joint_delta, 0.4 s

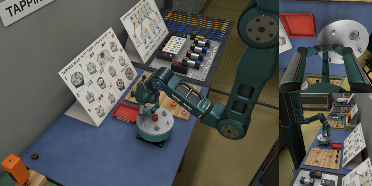R joints -9 -8 121 -13 -73 -157, 397 32 97, 5 5 -100, -97 23 -3, 11, tips 0 -14 151, 12 7 151, -12 7 150. Torso joints 828. Base. Camera -31 573 846, 47 -56 -68, -77 -64 -1

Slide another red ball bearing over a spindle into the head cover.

R476555457473421492489t500509496i489494493m512493493 B500500500
